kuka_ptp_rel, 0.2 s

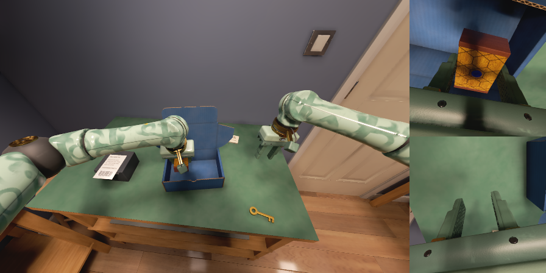R joints 87 52 -79 105 121 -105 82, 487 -230 146, 0 15 -99, -5 99 15, 40. L joints 84 27 -87 103 94 -105 114, 510 85 97, 27 2 -96, -7 100 0, 55. Torso joints 300. Base. Camera 165 -2 542, 74 -2 -68, -2 -100 0

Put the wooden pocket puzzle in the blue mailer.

R: PTP_REL {A1 -0.02, A2 0.00, A3 0.01, A4 -0.05, A5 0.00, A6 0.01, A7 -0.05}
L: PTP_REL {A1 -3.77, A2 -0.80, A3 -0.86, A4 -2.41, A5 -5.31, A6 3.29, A7 -2.08}
L: GRIP(50.7)
